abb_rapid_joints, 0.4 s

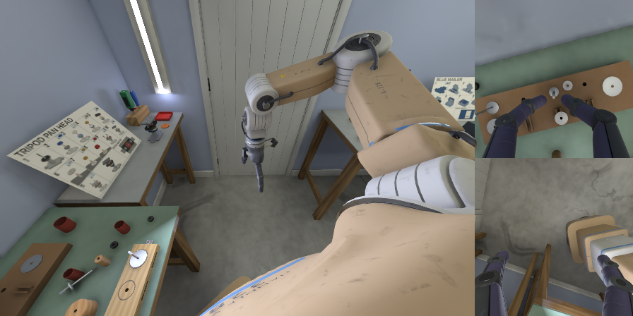R joints 115 45 -125 111 -68 10 -12, 367 -330 158, 0 0 -100, -97 26 0, 126, tips 0 -74 146, 0 74 147. L joints 105 50 -125 80 -63 -3 -108, 472 490 125, 21 18 -96, 67 -74 0, 20, tips 0 19 146, 0 -18 147. Torso joints 588. Base. Camera 84 -49 613, 58 -44 -69, -60 -80 0
T_ROB_R: MoveAbsJ [115.1,45.0,-124.5,110.9,-68.5,10.3,-12.5], vmax, fine, tool0;
T_ROB_R: g_MoveTo 126.1;
T_ROB_R: Set_thumb [0.0,-74.4,146.1];
T_ROB_R: Set_index [0.0,73.7,146.7];
T_ROB_L: MoveAbsJ [104.6,50.2,-124.5,80.1,-62.9,-2.5,-107.9], vmax, fine, tool0;
T_ROB_L: g_MoveTo 20.4;
T_ROB_L: Set_thumb [0.0,18.6,146.2];
T_ROB_L: Set_index [0.0,-18.4,146.9];
Set_torso [588.4];
Set_base [0.0,0.0,0.0];

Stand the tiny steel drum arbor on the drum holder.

T_ROB_R: Set_index [0.0,73.6,146.8];
T_ROB_L: MoveAbsJ [99.1,48.8,-124.9,77.6,-58.6,-3.9,-108.1], vmax, fine, tool0;
T_ROB_L: Set_index [0.0,-18.5,146.9];
Set_base [0.1,-0.1,0.0];
